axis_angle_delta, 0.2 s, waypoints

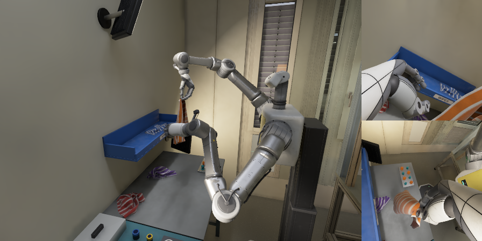R 616 -11 622, 36 31 -88, -67 -57 -47, 0, tips 19 54 132, 25 68 135, 7 58 137, -11 57 132. L 589 180 476, 31 -86 -41, -94 -33 -2, 29, tips 15 -29 133, 25 -73 135, 7 -77 135, -11 -77 131. Base. Camera 216 1178 831, 31 -91 -28, -95 -32 -1

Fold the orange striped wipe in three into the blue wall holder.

right position: 0.6 -0.7 -0.4; rotation: -0.32 -0.80 -0.51 0.1; thumb: 0.1 1.6 -0.7; index: -0.1 -1.1 -0.3; middle: -0.1 -0.9 -0.5; ring: 0.0 0.0 0.0
left position: -0.3 -3.3 -0.4; rotation: -0.53 -0.18 0.83 2.4; gripper: 2.8; thumb: -0.1 0.1 0.0; index: 0.0 0.0 0.0; middle: 0.0 0.1 0.0; ring: 0.0 0.0 0.0
base: 0.0 0.0 0.0
